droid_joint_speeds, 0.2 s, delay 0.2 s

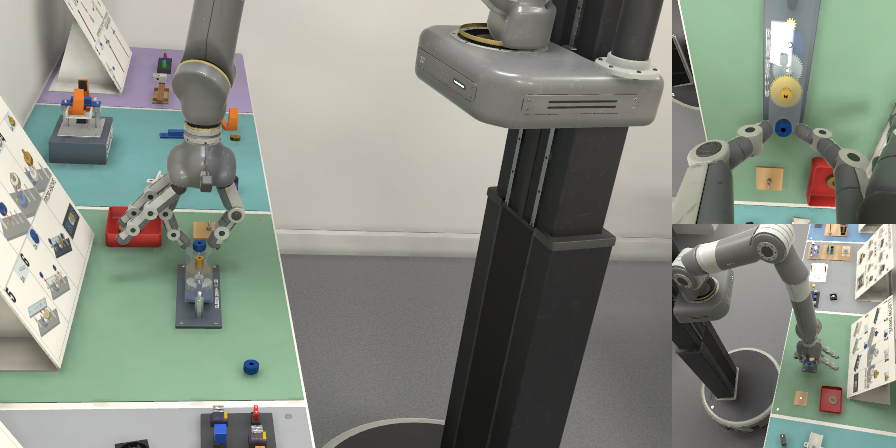R joints 18 58 -2 114 7 10 -22, 480 -151 836, 0 0 -100, 99 -17 0, 27, tips 0 -26 176, 30 124 157, 0 24 178, -30 124 157. Torso joints 936. Camera 749 1143 1502, -33 -84 -43, -94 33 10

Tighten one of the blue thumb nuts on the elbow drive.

[0.18, 0.00, 0.19, 0.01, -1.07, 0.01, -1.21, 0.83, 0.000, 0.000, 0.000, 0.000, 0.000, 0.000, 0.000, 0.000, 0.000, 0.000, 0.000, 0.000, 0.000]
